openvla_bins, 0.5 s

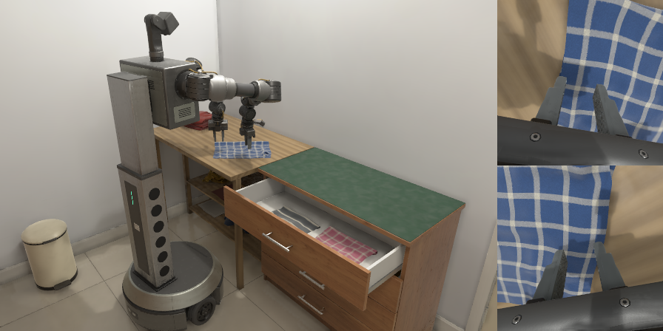R -3 -117 2231, 2 83 56, 35 52 -78, 34. L -176 -156 2324, 1 83 56, 100 -3 2, 34. Base. Camera 1670, -2 -91 -41

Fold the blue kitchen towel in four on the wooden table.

103 129 128 121 191 167 78 127 120 147 119 128 128 79 128 128 128
